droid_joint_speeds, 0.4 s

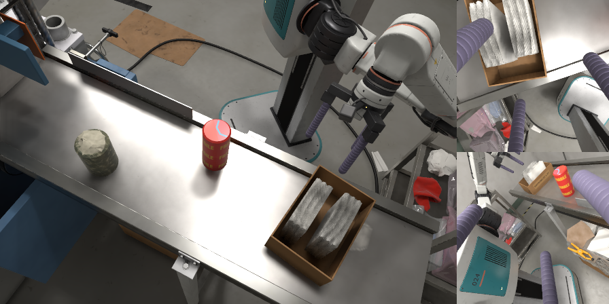R joints 146 61 58 113 25 -66 113, 449 -58 1309, -14 96 -24, 95 20 25, 116. L joints 100 124 130 127 -23 -145 -86, 256 595 1175, 36 26 -90, 58 -81 0, 116. Torso joints 678. Camera 635 855 1803, -21 -44 -87, -95 32 7

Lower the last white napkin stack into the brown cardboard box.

[0.00, 0.00, 0.00, 0.00, 0.00, 0.00, 0.00, 0.00, -0.06, 0.02, 0.09, 0.03, 0.07, 0.00, 0.04, 0.00, 0.000]
